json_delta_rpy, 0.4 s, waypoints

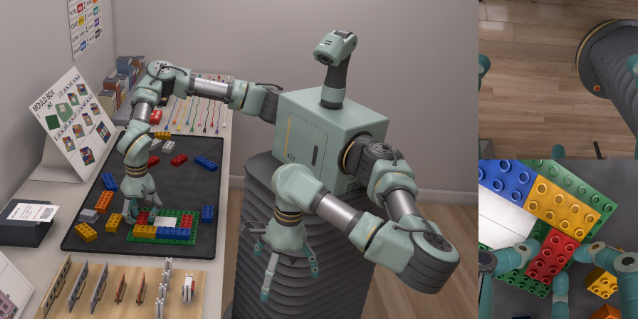R 512 -205 36, -2 2 -100, 83 -55 -3, 35, tips 0 -29 147, 19 14 145, -18 14 145. L 372 257 133, 0 0 -100, 0 -100 0, 142, tips 0 82 147, 71 -41 147, -71 -41 147. Base. Camera 926 828 843, -52 -71 -48, -83 55 8

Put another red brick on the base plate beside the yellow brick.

{"right": {"position": {"x": -0.2, "y": 0.2, "z": -2.4}, "rotation": {"roll": -0.1, "pitch": 0.1, "yaw": 0.0}, "grip": 0.31, "thumb": {"thumb_x": 0.0, "thumb_y": -5.5, "thumb_z": 0.1}, "index": {"index_x": 5.5, "index_y": 2.7, "index_z": -0.1}, "middle": {"middle_x": -4.6, "middle_y": 2.6, "middle_z": -0.1}}, "left": {"position": {"x": 0.3, "y": -0.1, "z": -0.2}}, "base": {"forward": 0.0, "left": 0.1, "turn_left": 0.0}}
